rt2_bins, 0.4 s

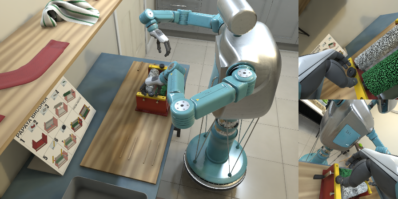R 420 -167 233, -9 12 -99, -71 69 15, 44, tips 15 17 124, 22 76 125, 4 76 125. L 471 108 160, 12 -1 -99, -99 9 -12, 43, tips 15 -18 124, 21 -76 126, 4 -76 125. Base. Camera 366 1063 1086, 8 -70 -71, -100 -10 -2

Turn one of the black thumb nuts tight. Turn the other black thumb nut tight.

0 131 145 137 112 115 159 139 128 128 128 128 128 128 128 128 128 128 128 128 128 128 128 140 128 128 128 128 128 128 128 128 128 128 128 128
